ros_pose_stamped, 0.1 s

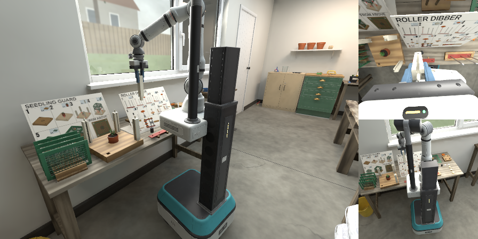R 316 224 1077, 1 0 -100, 18 -98 0, 26. Base. Camera -638 767 1209, 69 -64 -35, -68 -73 0
pose: {position: {x: 0.3155, y: 0.2243, z: 1.0770}, orientation: {x: 0.996, y: 0.091, z: 0.005, w: 0.002}}
gripper: {position: 0.0257}
base: {forward: 0.0000, left: 0.0000, turn_left: 0.000}

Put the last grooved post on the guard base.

pose: {position: {x: 0.2866, y: 0.2894, z: 1.0636}, orientation: {x: 0.995, y: 0.096, z: 0.003, w: -0.002}}
gripper: {position: 0.0158}
base: {forward: 0.0002, left: 0.0000, turn_left: 0.000}
